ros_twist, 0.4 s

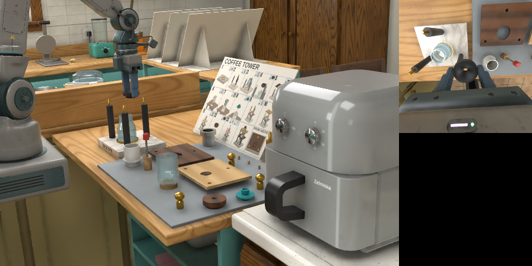R 437 62 1101, 1 0 -100, 4 -100 0, 50. Base. Camera -154 -1482 1422, 46 85 -27, 87 -48 -5

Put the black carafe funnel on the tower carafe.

twist: {linear: {x: 0.009, y: 0.161, z: -0.082}, angular: {x: -0.01, y: 0.00, z: 0.63}}
gripper: {position: 0.040}
cmd_vel: {linear: {x: 0.000, y: 0.000}, angular: {z: 0.000}}
